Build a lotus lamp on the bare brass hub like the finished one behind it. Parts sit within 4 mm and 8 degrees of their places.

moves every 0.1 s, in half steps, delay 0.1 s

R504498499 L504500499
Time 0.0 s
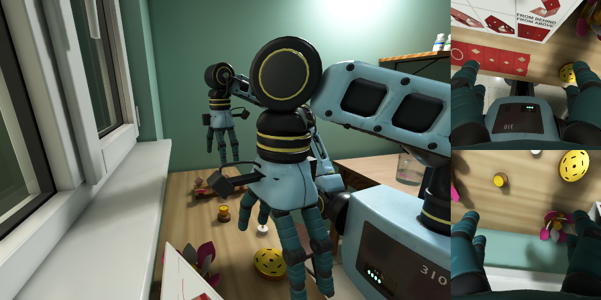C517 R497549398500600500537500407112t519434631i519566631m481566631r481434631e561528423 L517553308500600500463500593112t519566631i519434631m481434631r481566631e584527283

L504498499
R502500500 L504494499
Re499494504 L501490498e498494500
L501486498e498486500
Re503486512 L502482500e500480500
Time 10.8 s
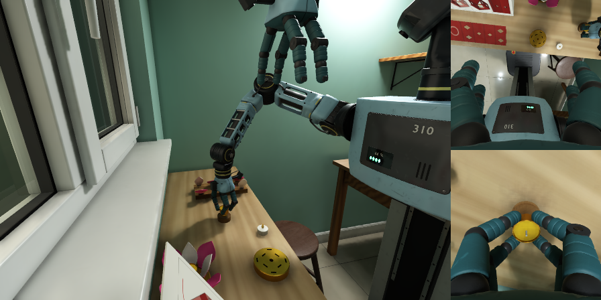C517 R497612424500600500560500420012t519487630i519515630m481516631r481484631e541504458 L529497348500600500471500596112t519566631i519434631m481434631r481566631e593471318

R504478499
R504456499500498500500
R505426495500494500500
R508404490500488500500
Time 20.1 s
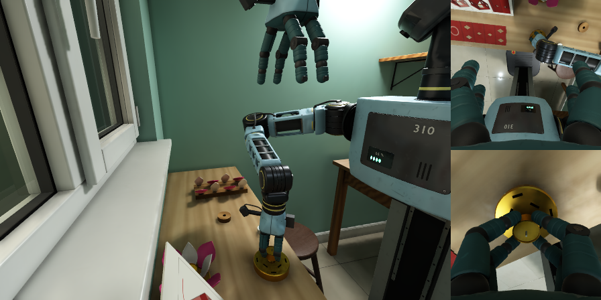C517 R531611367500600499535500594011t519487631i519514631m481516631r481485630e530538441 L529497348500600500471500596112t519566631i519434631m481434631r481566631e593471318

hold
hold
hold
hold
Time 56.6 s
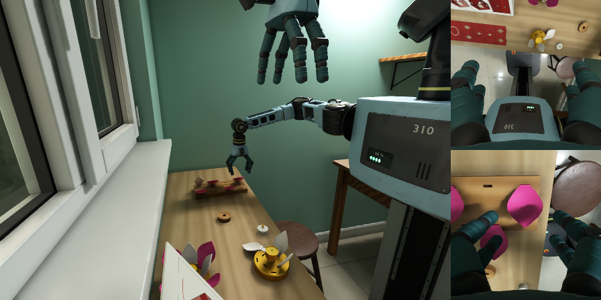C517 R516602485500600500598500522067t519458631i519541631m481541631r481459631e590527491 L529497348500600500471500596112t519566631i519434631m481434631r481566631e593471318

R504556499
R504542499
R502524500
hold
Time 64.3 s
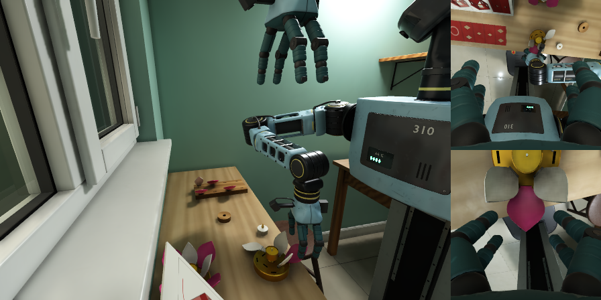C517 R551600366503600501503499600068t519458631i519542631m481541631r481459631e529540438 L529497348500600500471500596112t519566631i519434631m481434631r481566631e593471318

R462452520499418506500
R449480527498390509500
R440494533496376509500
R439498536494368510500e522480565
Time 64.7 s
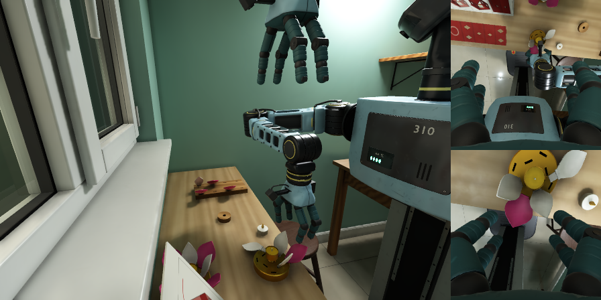C517 R543592370498600499446500584068t519458631i519542631m481541631r481459631e531534445 L529497348500600500471500596112t519566631i519434631m481434631r481566631e593471318

R437498536494366508500
R436498534491366506500
R434498535491366504500
R434504535488364503500
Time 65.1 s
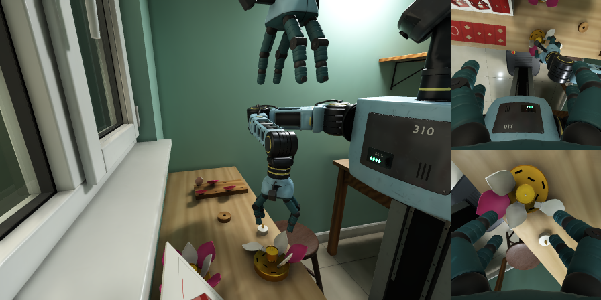C517 R533592376497600493404500529068t519458631i519542631m481541631r481459631e534532454 L529497348500600500471500596112t519566631i519434631m481434631r481566631e593471318

R434510535488364501500
R436532532489370498500
R440564531491378496500
R452578524493400498500
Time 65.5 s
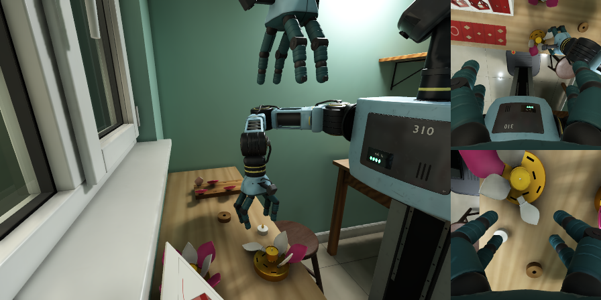C517 R521595382506599487412499452068t519458631i519542631m481541631r481459631e539533462 L529497348500600500471500596112t519566631i519434631m481434631r481566631e593471318

R467570516496430499500
R483546508498460500500
hold
hold
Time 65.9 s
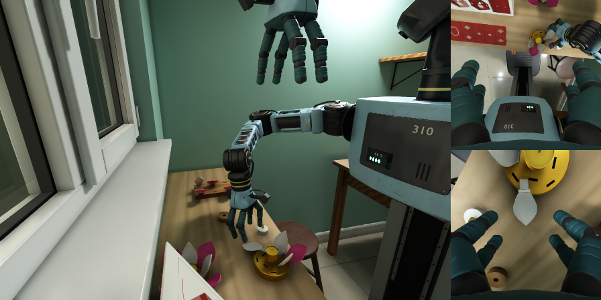C517 R515606385513598488439499421068t519458631i519542631m481541631r481459631e538537460 L528497348500600500471500596112t519566631i519434631m481434631r481566631e593471318

hold
hold
hold
R502512500500498500500t500505500i500495500m500495500r500505500e497498495
R502524500
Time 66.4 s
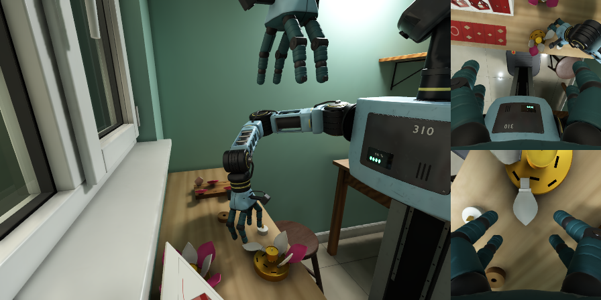C517 R515607385513598488439499421068t519458631i519542631m481541631r481459631e538537460 L529497348500600500471500596112t519566631i519434631m481434631r481566631e593471318

R501538498t500505500i500495500m500495500r500505500
R501548498502500500500t500505500i500495500m500495500r500505500
R502548500t500502500i500497500m500497500r500503500
R502542500t500503500i500496500m500496500r500504500
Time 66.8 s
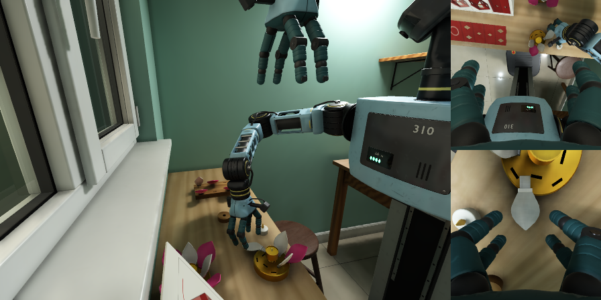C517 R515615385514598489440500420055t519465631i519536631m481535631r481465631e537539458 L529497348500600500471500596112t519566631i519434631m481434631r481566631e593471318

R502530500
R502518500t500503500i500496500m500496500r500504500
R502508500t500501500i500499500m500501500r500499500
Rm500501500r500499500
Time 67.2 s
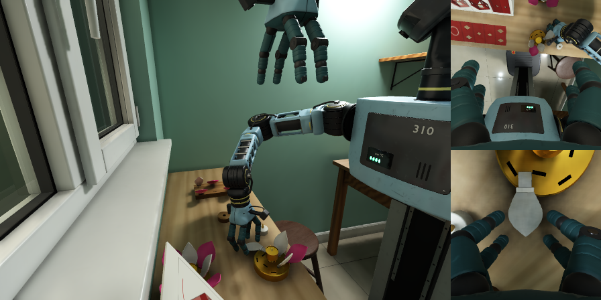C517 R515619385514598489440500420049t519467631i519533631m481532631r481468631e537541457 L529497348500600500471500596112t519566631i519434631m481434631r481566631e593471318

Ri500501500
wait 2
Rt500512500i500488500m500488500r500512500
hold
Rt500505500i500495500m500495500r500505500
Rt500500499i500497499m500499499r500501499
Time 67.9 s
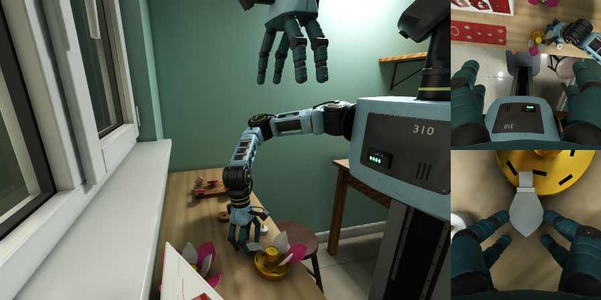C517 R515619385514598489440500420039t519474631i519528632m481524631r481475631e537541457 L529497348500600500471500596112t519566631i519434631m481434631r481566631e593471318

hold
Rt500504499i500494498m500497499r500503499
Ri500495499
hold
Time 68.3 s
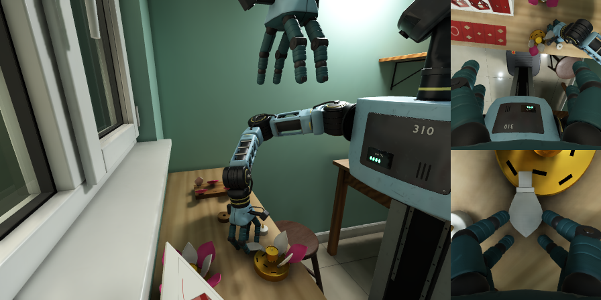C517 R515619385514598489440500420038t519473631i519527631m481523630r481477630e537541457 L529497348500600500471500596112t519566631i519434631m481434631r481566631e593471318

hold
hold
R502480500
R502456500
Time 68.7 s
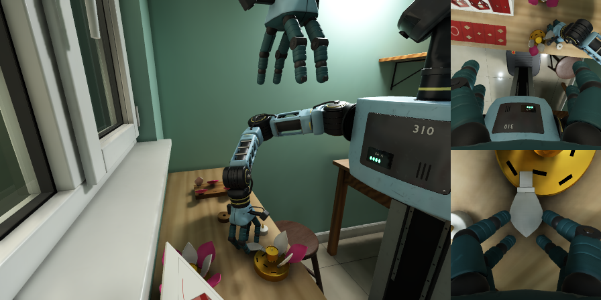C517 R515619385514598489440500420037t519474631i519528631m481522630r481478630e537541457 L529497348500600500471500596112t519566631i519434631m481434631r481566631e593471318

R503416505501502504500
R504384517504504507500
R504374550514510517500
R507388587525518527500
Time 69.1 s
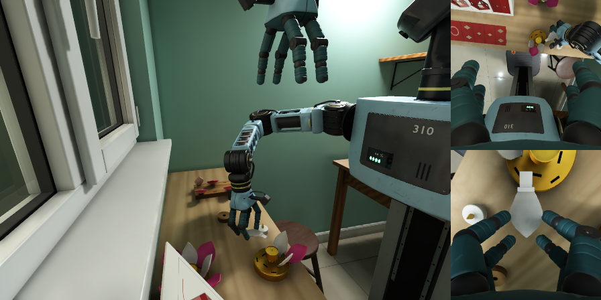C517 R515604387510599490438499421037t519474631i519527631m481522630r481478630e539537461 L529497348500600500471500596112t519566631i519434631m481434631r481566631e593471318

R507424620536526537500
R508462640543532543500
R506486649550534543500
R506496651552536543500
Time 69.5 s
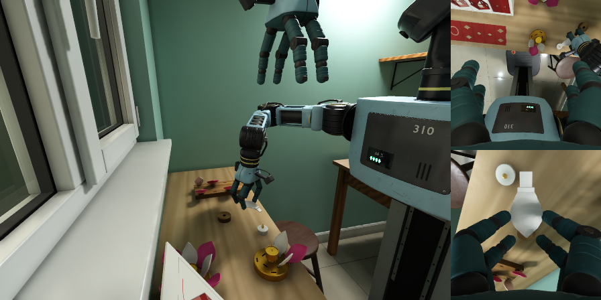C517 R516592412486598515426500433037t519474631i519527631m481522630r481478630e550530474 L529497348500600500471500596112t519566631i519434631m481434631r481566631e593471318

R504498651556536542500
R505500653557534540500
R505502655560534537500
R505502655561534532500
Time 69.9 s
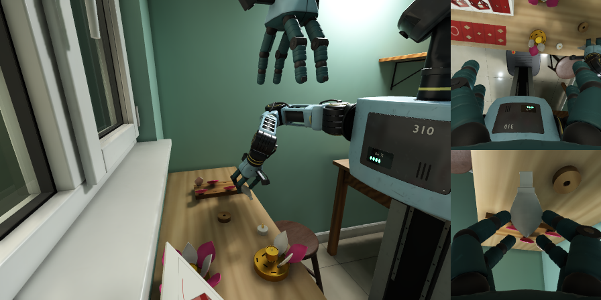C517 R516592439471582549413500450037t519474631i519527631m481522630r481478630e560532481 L529497348500600500471500596112t519566631i519434631m481434631r481566631e593471318

R505502653563536530500
R504506651564536528500
R502524644563532524500
R503544631558528519500
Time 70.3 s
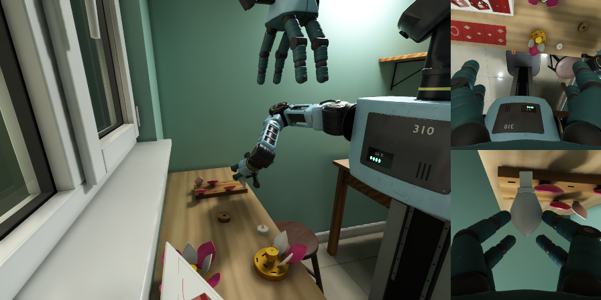C517 R517593466474554580405500469037t519474631i519527631m481522630r481478630e564533483 L529497348500600500471500596112t519566631i519434631m481434631r481566631e593471318

R503550596542520512500e476516485
R505544561527514508500
R503526528
hold
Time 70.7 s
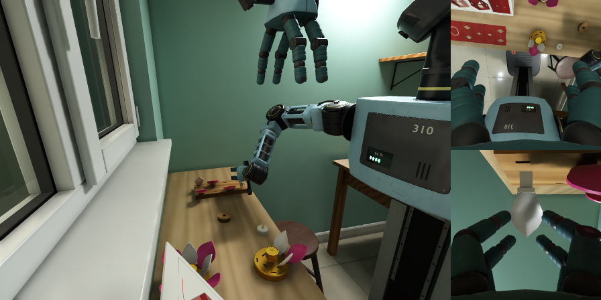C517 R517601480481535592402500479037t519474631i519527631m481522630r481478630e560536481 L528497348500600500471500596112t519566631i519434631m481434631r481566631e593471318

R503502503502500500500
hold
hold
hold
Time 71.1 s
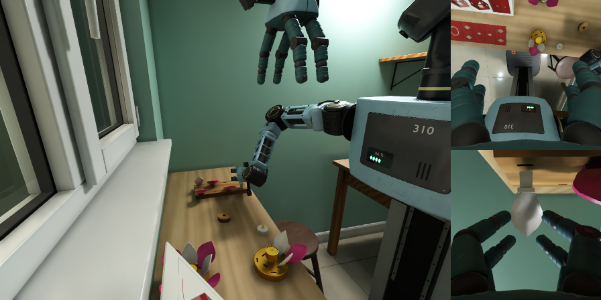C517 R517601480481535592402501479037t519474631i519527631m481522630r481478630e560536481 L529497348500600500471500596112t519566631i519434631m481434631r481566631e593471318

R504502499
R504506501
R504510501
R504512499
R503514497
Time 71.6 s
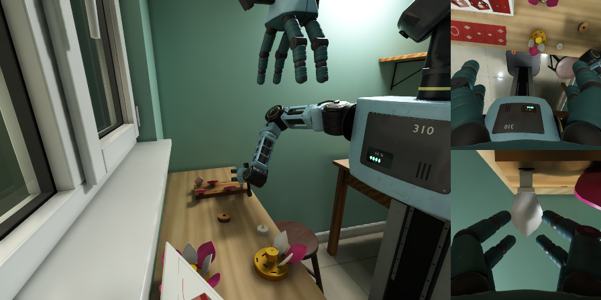C517 R517603480481534592402501479037t519474631i519527631m481522630r481478630e560537481 L529497348500600500471500596112t519566631i519434631m481434631r481566631e593471318

R503516497
R503514497
R503512497
R501508498
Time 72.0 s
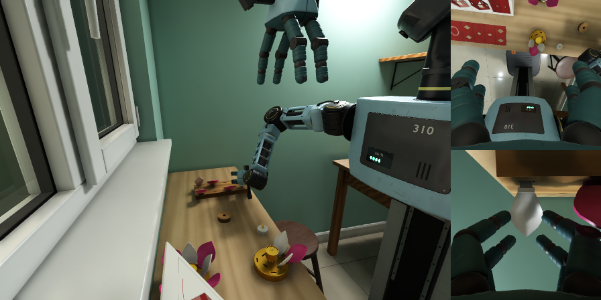C517 R518606480481535592402501479037t519474631i519527631m481522630r481478630e558538480 L529497348500600500471500596112t519566631i519434631m481434631r481566631e593471318

hold
R502500500
hold
hold
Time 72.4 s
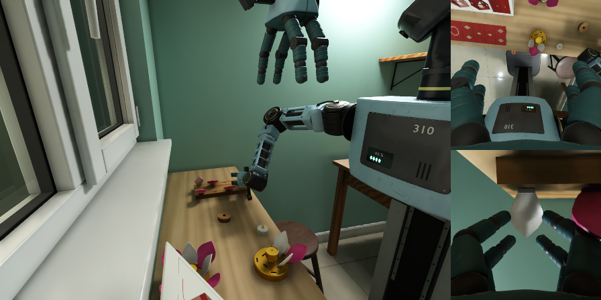C517 R518606480481535592402501479037t519474631i519528631m481522630r481478630e558538479 L529497348500600500471500596112t519566631i519434631m481434631r481566631e593471318

Rt500501500i500497500
Rt500501500i500499500
Rt500498500i500502500m500502500r500498500
Rt500496500i500504500m500505500r500495500
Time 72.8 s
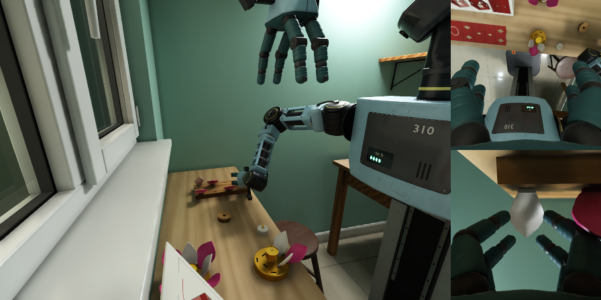C517 R518606480481535592402501479040t519473631i519529631m481522630r481478630e558538479 L529497348500600500471500596112t519566631i519434631m481434631r481566631e593471318

Rt500492500i500507500m500511501r500490501
Rr500491501
Rt500496500i500502499r500493500
Rt500499500m500504500r500496500
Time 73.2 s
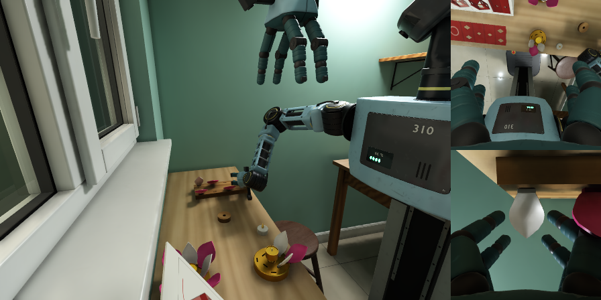C517 R518607480481535592402501479053t519466631i519535631m481531631r481469631e558538479 L529497348500600500471500596112t519566631i519434631m481434631r481566631e593471318

Ri500499500
hold
Rr500499500
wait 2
R502498500496500499500
R502498500489500497500
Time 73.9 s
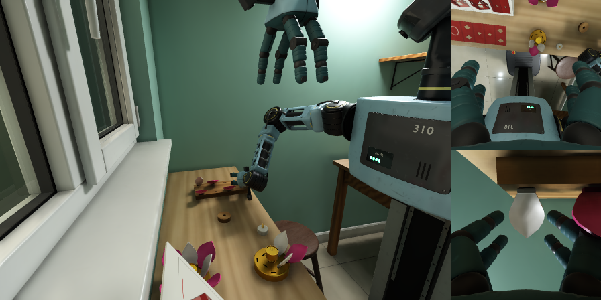C517 R518607480481535592402501479052t519466631i519534631m481534631r481466631e558538480 L529497348500600500471500596112t519566631i519434631m481434631r481566631e593471318

R501496504474500494500
R500496508458500490500
R499496513443500487500
R497496513435498487500
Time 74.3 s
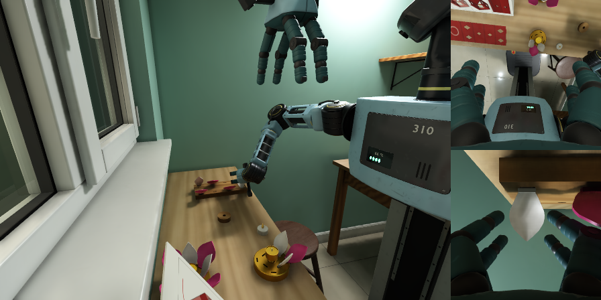C517 R517607481484555582402502479052t519466631i519534631m481534631r481466631e567534485 L529497348500600500471500596112t519566631i519434631m481434631r481566631e593471318

R497498513431498486500
R497498513431498486500
R497500513435498487500e576492516
R498500511441498488500
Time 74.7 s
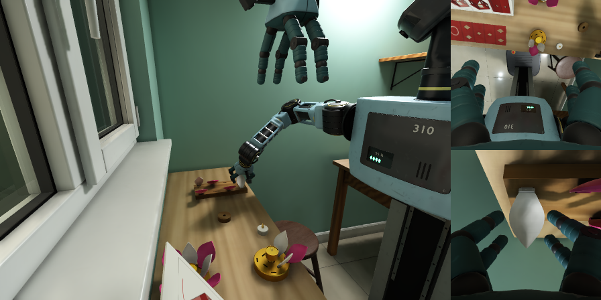C517 R517608483489582557402501478052t519466631i519534631m481534631r481466631e579530489 L529497348500600500471500596112t519566631i519434631m481434631r481566631e593471318

R499502506457500492500
R501500504472500495500
hold
R502498500
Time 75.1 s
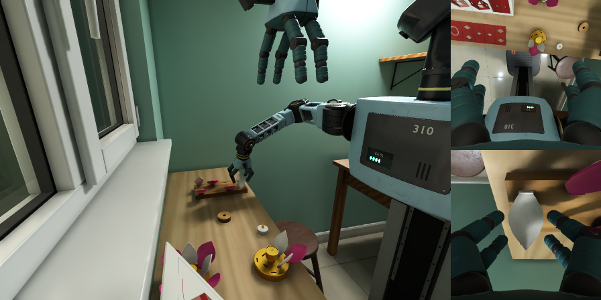C517 R517608484493594535402500478052t519466631i519534631m481534631r481466631e587530490 L529497348500600500471500596112t519566631i519434631m481434631r481566631e593471318

R501498498498500500500
hold
hold
Rt500506500i500494500m500494500r500506500
Rt500512500i500488500m500488500r500512500
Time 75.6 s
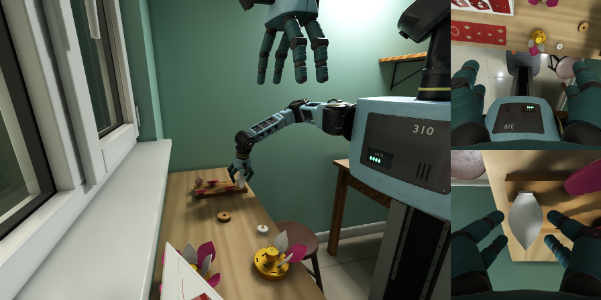C517 R516608484493594533403500478052t519466631i519534631m481534631r481466631e588530491 L529497348500600500471500596112t519566631i519434631m481434631r481566631e593471318

Rt500512500i500488500m500488500r500512500
Rt500502499i500496499m500496499r500504499
Rt500500499
hold
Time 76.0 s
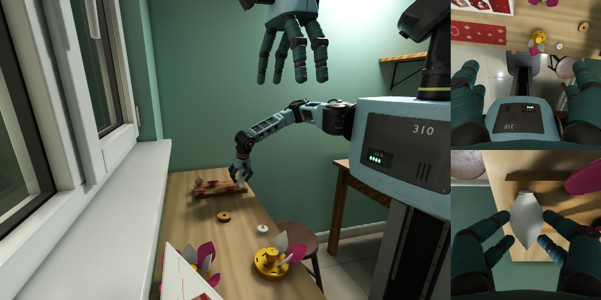C517 R516608484493594533403500478039t519473631i519528632m481524631r481476631e588530491 L529497348500600500471500596112t519566631i519434631m481434631r481566631e593471318

Rt500503500i500495499m500499500r500501500
hold
hold
hold
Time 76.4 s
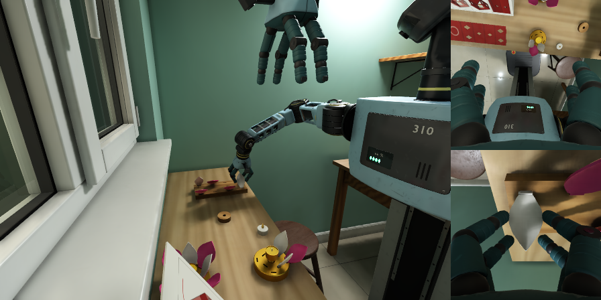C517 R516608484493594533403500478038t519473631i519527631m481524631r481476630e588530491 L529497348500600500471500596112t519566631i519434631m481434631r481566631e593471318

hold
R502482500
R502464500
R503452495
R504452485500498500500
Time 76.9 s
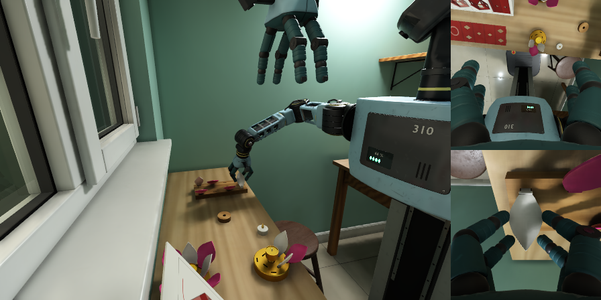C517 R516605484492594533403500478038t519473631i519527631m481523631r481477630e589529491 L529497348500600500471500596112t519566631i519434631m481434631r481566631e593471318

R504466458502494500500
R506482424502490500500
R506492389502484500500
R510498364500480500500
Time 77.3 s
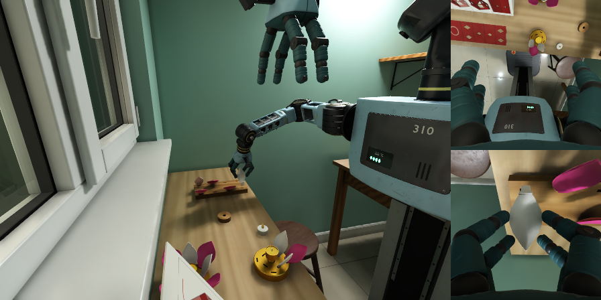C517 R517600477491594533403500475038t519473631i519527631m481523631r481477630e588529491 L529497348500600500471500596112t519566631i519434631m481434631r481566631e593471318

R510498349500478500500
R511500345500478500500
R511498343500478500500
R511500343500478500500e382512448
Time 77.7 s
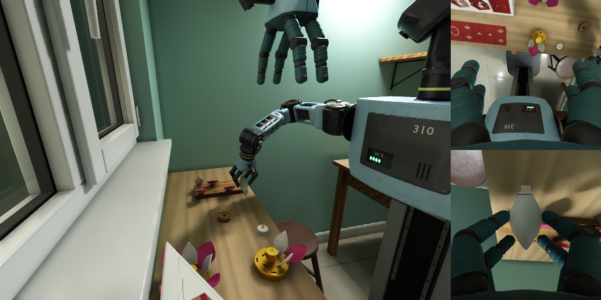C517 R517599450487593533408500462038t519473631i519527631m481523631r481477630e571530487 L529497348500600500471500596112t519566631i519434631m481434631r481566631e593471318

R511498343498478500500e379508433
R511498343498480500500e377502417
R511498345500478500500
R511498345500478500500
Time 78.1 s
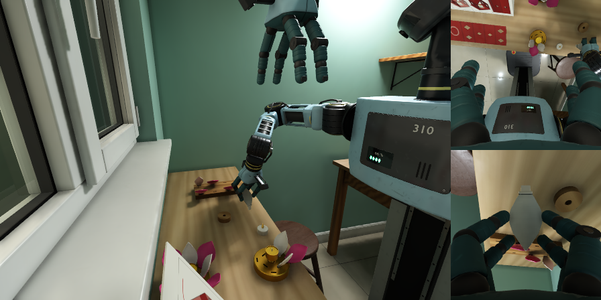C517 R518600426483593531413500451037t519473631i519527631m481523631r481477630e555531478 L529497348500600500471500596112t519566631i519434631m481434631r481566631e593471318

R511498343500478500500
R511500343498478500500
R511506353498480500500
R511514370498482500500
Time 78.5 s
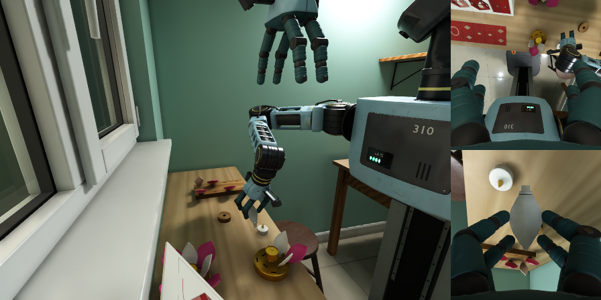C517 R519600396479593529421501439037t519473631i519527631m481523631r481477630e533533451 L529497348500600500471500596112t519566631i519434631m481434631r481566631e593471318

R508518405498486500500
R506520441
R503516470
R502508489498498500500
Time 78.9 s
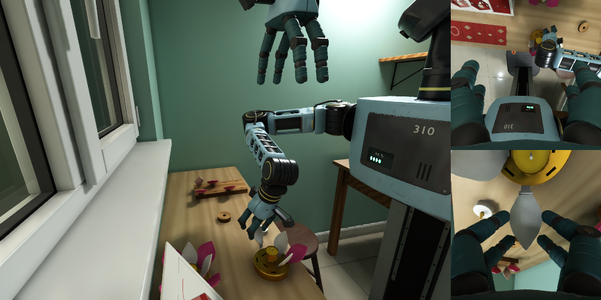C517 R520603380476593528425501434037t519473631i519527631m481523631r481477630e529536439 L529497347500600500471500596112t519566631i519434631m481434631r481566631e593471318

hold
hold
hold
R507500494
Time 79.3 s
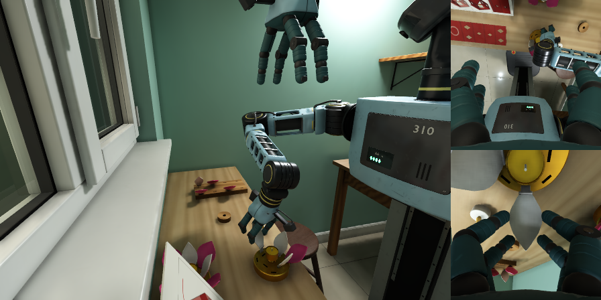C517 R520603379476593527426500433037t519473631i519527631m481523631r481477630e529536439 L529497348500600500471500596112t519566631i519434631m481434631r481566631e593471318

R510502489
R510504489502500501500
R508504492
R505506495
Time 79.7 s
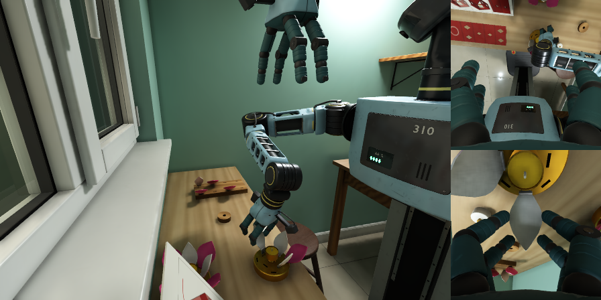C517 R521604378476593527426500433037t519473631i519527631m481523631r481477630e529537437 L529497348500600500471500596112t519566631i519434631m481434631r481566631e593471318

R503508497
hold
R502504500
hold
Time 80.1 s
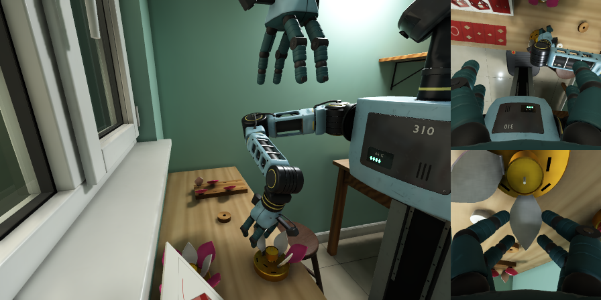C517 R521605378476593528426500433037t519473631i519527631m481523631r481477630e528537436 L529497348500600500471500596112t519566631i519434631m481434631r481566631e593471318

hold
hold
R504506499
R504512499
R504516499
